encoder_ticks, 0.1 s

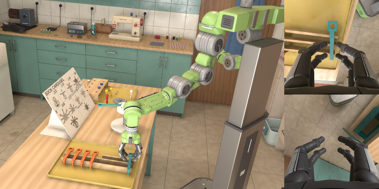R joints 16 -27 86 54 59 -147 -32, 448 -299 1053, 0 0 -100, 26 97 0, 34, tips 18 -25 146, 18 25 146, -18 25 146, -18 -24 147. L joints 90 11 55 23 34 -108 -11, 82 702 933, 0 0 -100, -71 -71 0, 22, tips 18 19 147, 18 -19 147, -18 -19 146, -18 20 147. Torso joints 843. Base. Camera -779 1463 1809, 66 -62 -43, -66 -75 7
2227,1736,3023,2662,2722,379,1687,34,18,-25,146,18,25,146,-18,25,146,-18,-24,147,3071,2168,2677,2309,2440,822,1928,22,18,19,147,18,-19,147,-18,-19,146,-18,20,147,843,0,0,2048

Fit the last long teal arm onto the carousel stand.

2226,1735,3023,2662,2722,379,1688,34,18,-25,146,18,25,146,-18,25,146,-18,-25,147,3071,2164,2678,2312,2439,825,1926,23,18,19,147,18,-19,147,-18,-20,147,-18,20,147,843,0,0,2048
